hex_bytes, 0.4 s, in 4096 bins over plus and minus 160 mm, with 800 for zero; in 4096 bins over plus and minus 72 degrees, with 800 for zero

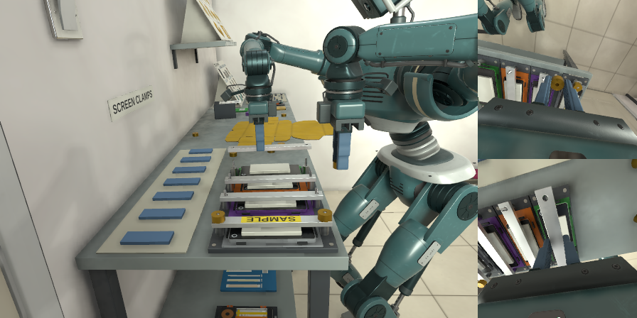R 42 250 804, 0 100 1, 9 -1 100, 23. L 182 219 571, 0 100 1, -8 1 -100, 25. Base. Camera 343, -2 34 94, 100 7 0

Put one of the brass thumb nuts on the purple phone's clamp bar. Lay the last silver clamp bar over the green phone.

7FC7F58A27F67FF802E7B800800800800800800E08800800800
